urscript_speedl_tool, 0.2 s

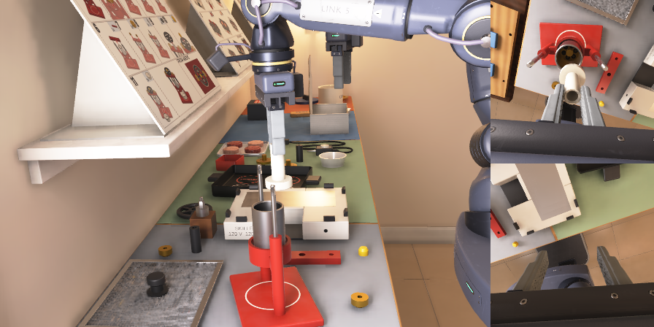R 214 182 1245, 0 100 0, 40 0 92, 64. L 37 220 843, 1 100 -1, -11 1 99, 21. Base. Camera 500, -2 28 96, 100 7 0

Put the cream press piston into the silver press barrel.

speedl(in_tool([0.002, -0.001, 0.000, 0.00, 0.00, 0.00]), a=5) # right
rq_move(106) # right
speedl(in_tool([0.074, -0.031, 0.060, -0.03, 0.00, -0.12]), a=5) # left
rq_move(224) # left
set_base([0.000, 0.000, 0.00])
